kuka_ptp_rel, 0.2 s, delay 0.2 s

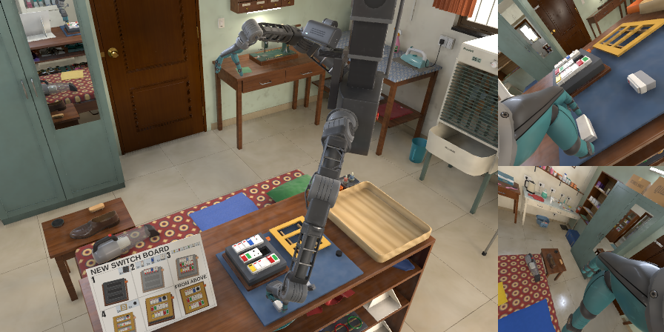R joints 123 8 -90 68 -93 88 -120, 586 39 652, 0 0 -100, 100 0 0, 96, tips 15 -12 123, 21 106 124, 4 106 125, -13 107 122. L joints -27 86 -55 50 21 63 35, 129 723 44, -1 1 -100, -76 65 1, 39, tips 15 -10 125, 15 -84 126, 6 -44 74, -10 -40 66. Torso joints 504. Base. Camera -79 1680 1380, 27 -77 -58, -94 -33 0

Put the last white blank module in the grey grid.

L: PTP_REL {A1 -0.03, A2 0.02, A3 -0.01, A4 0.05, A5 0.04, A6 -0.02, A7 -0.03}
L: GRIP(19.8)
L: SET_thumb({thumb_x -0.1, thumb_y -1.3, thumb_z 0.1})
L: SET_index({index_x -0.1, index_y 2.7, index_z 0.2})
